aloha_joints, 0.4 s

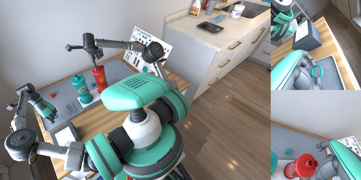R joints 148 15 -88 79 86 -108 85, 567 -19 268, -1 -1 -100, 89 -45 0, 96, tips 16 -10 124, 23 106 124, 6 101 126, -10 40 66, -21 39 59. L joints 137 50 -120 70 126 -114 -147, 541 359 41, 8 1 -100, 96 26 8, 20, tips 17 -22 107, 17 -69 108, 6 -45 64, -10 -42 57, -22 -41 52. Torso joints 86. Base. Camera -116 193 786, 53 -39 -75, -61 -79 -2
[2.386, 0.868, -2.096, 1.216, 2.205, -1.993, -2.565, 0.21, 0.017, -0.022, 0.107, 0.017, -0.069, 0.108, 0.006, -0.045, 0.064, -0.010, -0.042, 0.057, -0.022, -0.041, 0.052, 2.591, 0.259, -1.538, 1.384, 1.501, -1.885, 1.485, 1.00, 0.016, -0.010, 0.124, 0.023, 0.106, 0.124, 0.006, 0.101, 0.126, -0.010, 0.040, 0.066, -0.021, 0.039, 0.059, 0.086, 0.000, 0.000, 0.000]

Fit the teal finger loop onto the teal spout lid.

[2.400, 0.874, -2.086, 1.236, 2.224, -1.997, -2.514, 0.05, 0.017, -0.025, 0.105, 0.018, -0.064, 0.106, 0.006, -0.045, 0.064, -0.010, -0.042, 0.057, -0.021, -0.041, 0.052, 2.585, 0.286, -1.535, 1.386, 1.490, -1.865, 1.435, 0.98, 0.015, -0.005, 0.124, 0.024, 0.099, 0.125, 0.006, 0.099, 0.126, -0.010, 0.040, 0.065, -0.020, 0.039, 0.059, 0.086, 0.000, 0.000, 0.000]
